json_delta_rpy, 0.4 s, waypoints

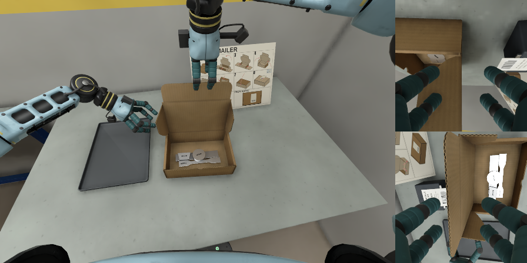R 506 -11 1193, 21 1 -98, -98 -7 -21, 45, tips 19 -31 131, 19 31 131, -19 31 131, -19 -31 131. L 515 178 999, 2 -74 -68, 100 6 -3, 49, tips 19 33 131, 19 -32 131, -19 -32 131, -19 31 131. Base. Head 0 52. Camera 129 2 1434, 61 0 -79, 0 -100 0

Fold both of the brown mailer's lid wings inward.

{"right": {"position": {"x": -0.5, "y": 1.1, "z": 0.5}, "thumb": {"thumb_x": 0.0, "thumb_y": 0.0, "thumb_z": -0.8}, "index": {"index_x": 0.0, "index_y": 0.3, "index_z": -0.3}, "middle": {"middle_x": 0.0, "middle_y": 0.1, "middle_z": -0.1}, "ring": {"ring_x": 0.0, "ring_y": -0.5, "ring_z": 0.2}}, "left": {"position": {"x": -6.7, "y": -40.8, "z": -1.1}, "rotation": {"roll": -0.7, "pitch": 0.2, "yaw": 0.0}, "grip": 0.48, "thumb": {"thumb_x": 0.0, "thumb_y": 1.6, "thumb_z": 0.2}, "index": {"index_x": 0.0, "index_y": -3.3, "index_z": 0.2}, "middle": {"middle_x": 0.0, "middle_y": -3.3, "middle_z": 0.3}, "ring": {"ring_x": 0.0, "ring_y": 3.5, "ring_z": 0.2}}, "base": {"forward": 0.4, "left": 0.5, "turn_left": 0.0}}
